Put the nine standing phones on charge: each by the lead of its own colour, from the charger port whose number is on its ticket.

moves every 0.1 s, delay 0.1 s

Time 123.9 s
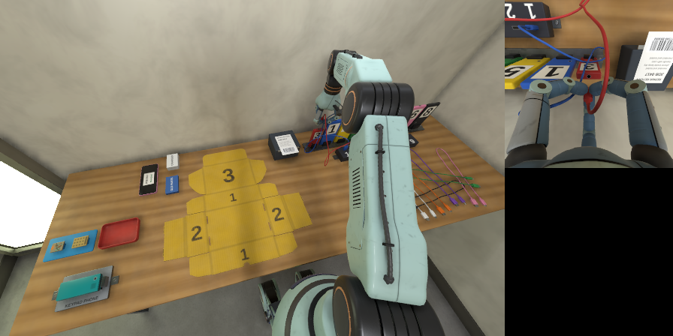C554 R571641414500600496404501527005t500489631i508504630m490506633e558561332

hold
Ri491495494
hold
R501500500
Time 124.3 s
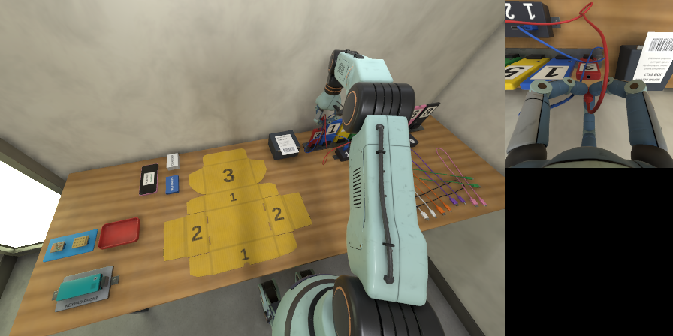C554 R571641414500600497404501527005t500489632i508504630m490506633e558561332

hold
hold
hold
hold
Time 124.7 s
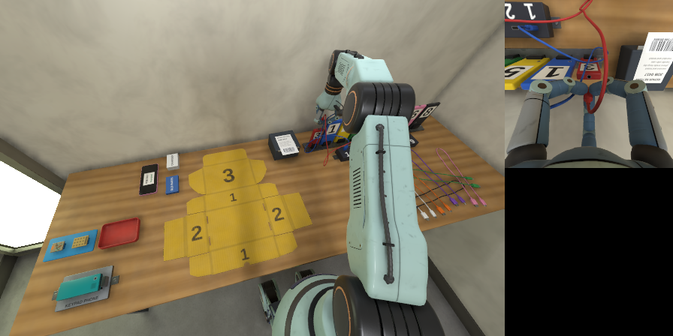C554 R572641414500600497404501528005t500489632i508504630m490506633e558561332

hold
hold
hold
R501507498495500498500
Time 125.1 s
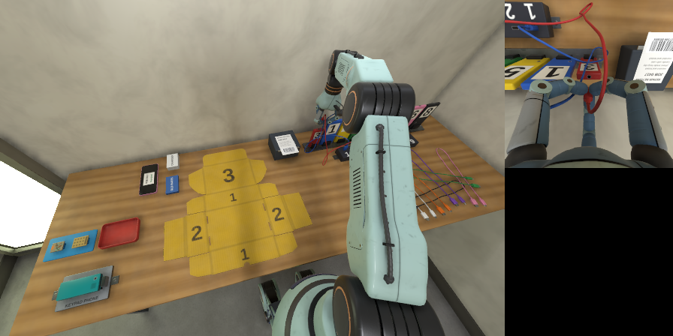C554 R572641414500600497404501528005t500489632i508504630m490506633e558561332

R501514496491500496500
R500516497492500496500t500508495i490495493m513492490
R500512498494500497500i491495494
R499508500
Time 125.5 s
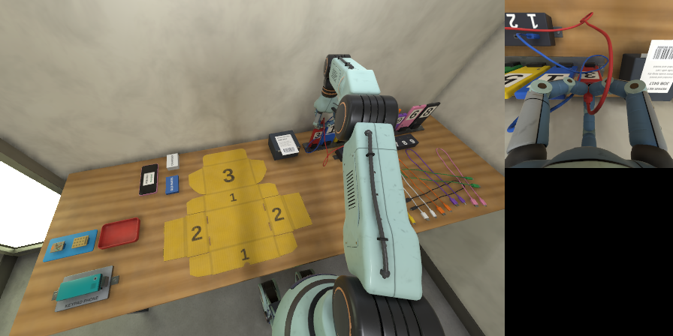C554 R572646412506599486404509527005t500489632i508504630m490506633e558573336

R499507501
R500506500
R500507500
R501509500t500508495i489494492m514491490
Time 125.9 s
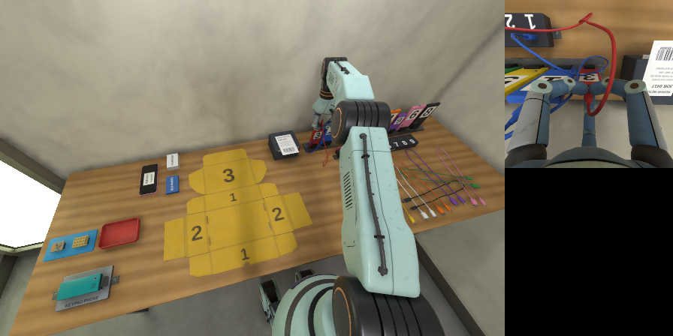C554 R572648413506599485404510527005t500490631i509504631m491507632e558575337

R501510500t500509494i487494490m515490488
R501509499t500510493i486493489m516490487
hold
hold
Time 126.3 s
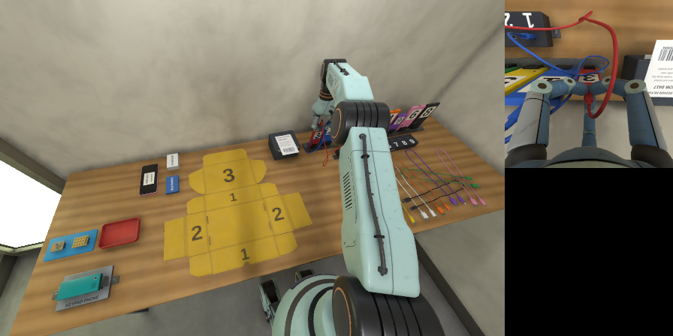C554 R572649413506599486404510527005t500490631i509504631m491507632e558575337

hold
R501504500t500513492i483491486m518488485
R501502500t500515489i480490482m521486480
R501501500t500510492i485493487m516489486
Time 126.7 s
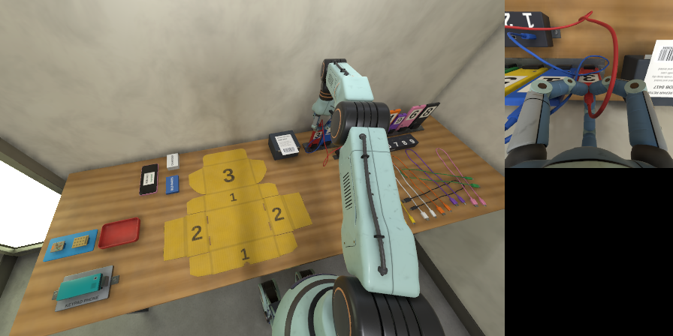C554 R572649413506599485404510527005t500490631i509504631m491507632e558575337

Rt500500498i497499496m504496495
R501501500t500493501i505504501m495501500
Rt500492502i507505502m493502501
R501500500t500492503i507506503m492503502
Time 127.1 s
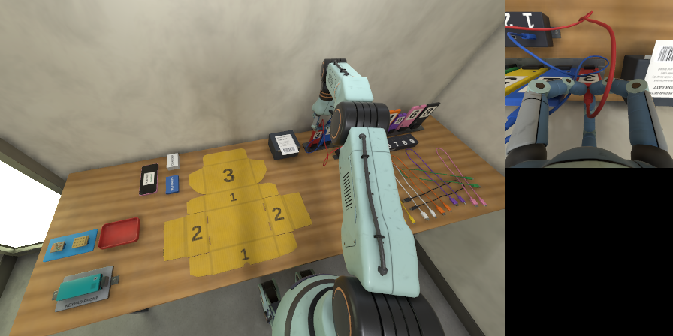C554 R572649413506599485404510527015t500483632i514507632m486508632e558576337

Rt500496501i504503501m495502501
Rt500499500i501501500m499501500
Rm501500500
R500500500501500500500t500501500
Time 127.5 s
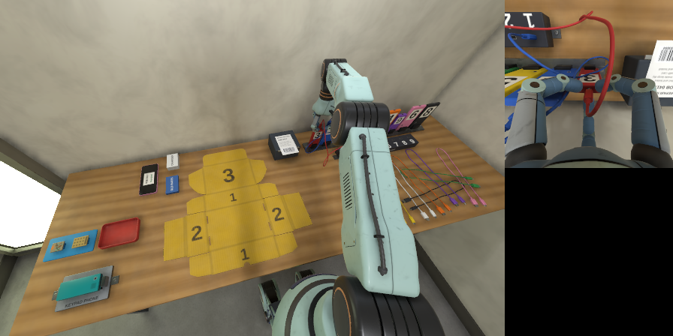C554 R572649413506599485404510527021t500481632i516509633m484509632e558576337

R500499500502500501500
R500497500507500503500
R501496500511500504500
R501491499509500504500
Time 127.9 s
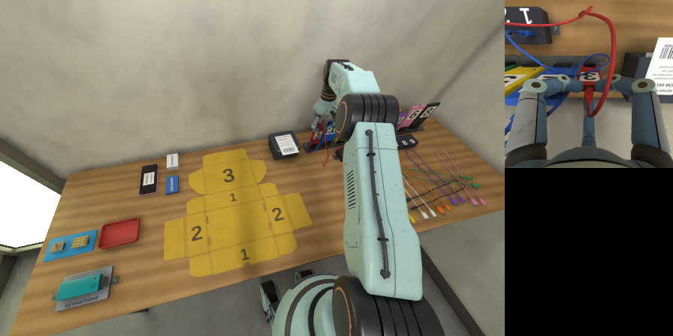C554 R572648413502600495404504528020t500482633i516509632m484509633e558565334

R500490499505500502500t500505500i496498500m504497500
R500494501503500501500
Rt500505500i496498500m504497500
R501501500t500504500i496497500m505498500
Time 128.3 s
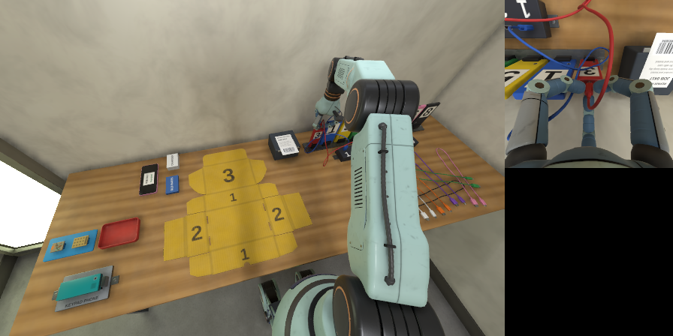C554 R572645413500600500404500528011t500487633i512507633m488506633e558559331

Rt500504500i496497500m505498500
R500502500t500504500i496497500m505498500
Rt500504497i494497496m506497496
Rt500512491i483491486m517490486
R500503500t500519484i475486475m524486474
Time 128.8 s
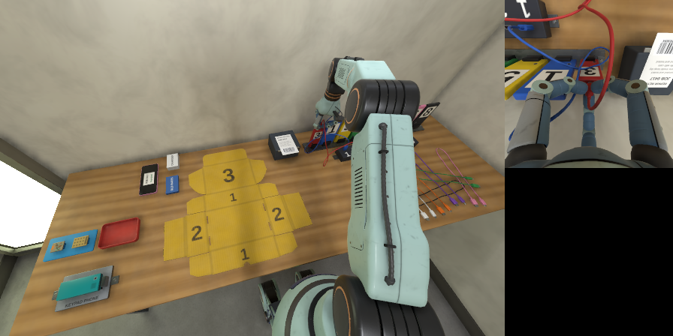C554 R572646413500600500404500528006t500490633i510506633m491505633e559559331

R500503500t500520483i474485473m526485472
hold
R501505500
R501507500
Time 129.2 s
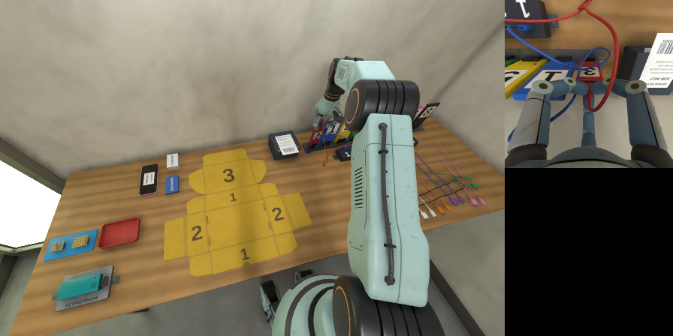C554 R572646413500600500404500528005t500490632i510506632m490505633e559559332

R501510500
R500514500
R500518500
R501519500
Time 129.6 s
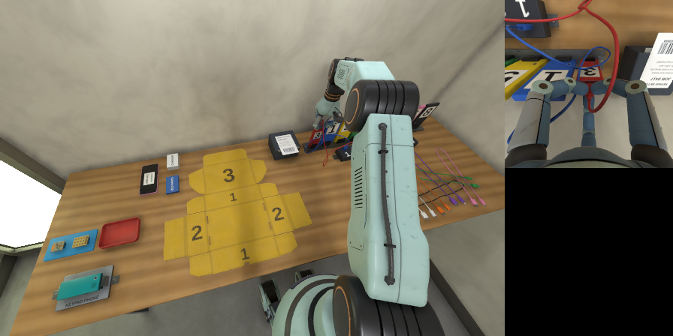C554 R572647414500600501404500528005t500490631i510506632m490505632e559560332

R501513500
R500510501t500519486
R500509501t500513491i480488481m520488481
R500508500t500501498i494496493m506496493
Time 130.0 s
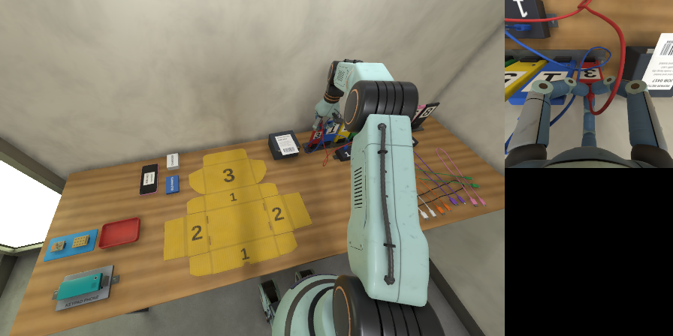C554 R572648414500600501404500528005t500491630i510506633m490506633e559560332

Rt500491502i505502500m495502500
R500506501t500490502i506503500m493504500
R501502500t500490503i507504502m492505502
R501497500t500494502
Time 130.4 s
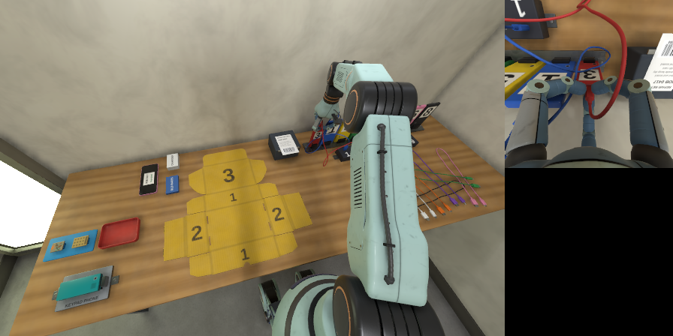C554 R572649413500600500404500528016t500483632i514508632m486508632e559561332

Rt500499501i501501501m499501501
Rt500501500
Ri499500500m501499500
hold
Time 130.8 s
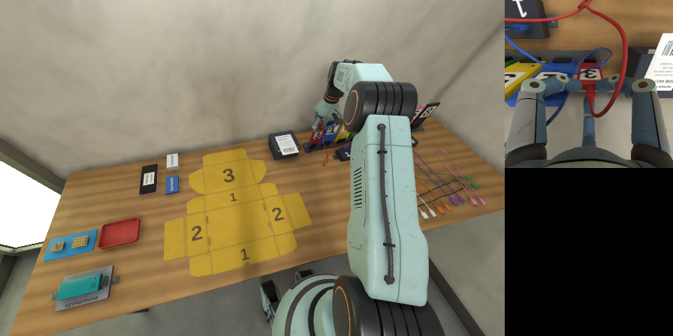C554 R572648413500600500404500528022t500481633i516510633m484510633e559561332

R500498500
R500486500
R499473499
R498466497
R497464492499500500500
